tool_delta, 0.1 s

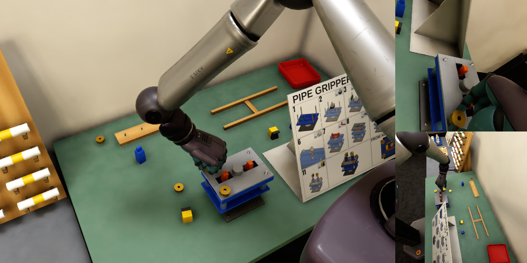R 29 681 516, 0 100 1, 99 0 -11, 9, tips 16 29 124, 15 64 125, 7 44 64, -10 41 57, -22 41 51. Camera 807, 0 73 68, 100 0 0

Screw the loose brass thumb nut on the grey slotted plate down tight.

R500500500499499524503t497497500i501502500m500500501r500500501l500500501
